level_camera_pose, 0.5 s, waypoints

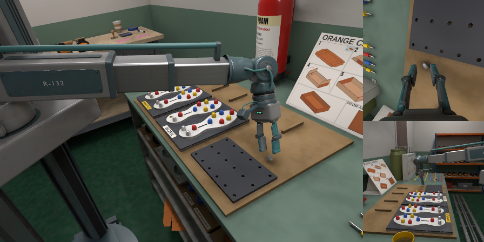R 204 461 527, 6 92 -38, -62 33 71, 32. Base. Camera 525, -7 54 84, 99 12 0
R551615382506592462438533571032 B500500500

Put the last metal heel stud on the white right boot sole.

R551615381496600499494501600032
